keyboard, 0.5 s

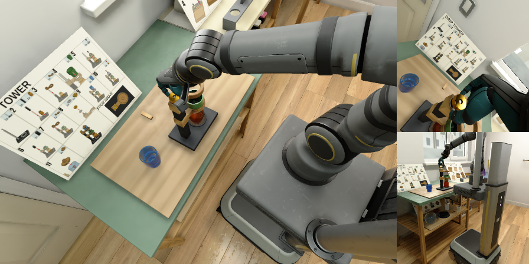R -96 463 325, 1 100 -1, -81 1 59, 24, tips 12 14 104, 13 64 106, 6 37 62. Base. Camera 1486, -7 90 43, 100 8 0

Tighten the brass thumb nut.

> f1 q51
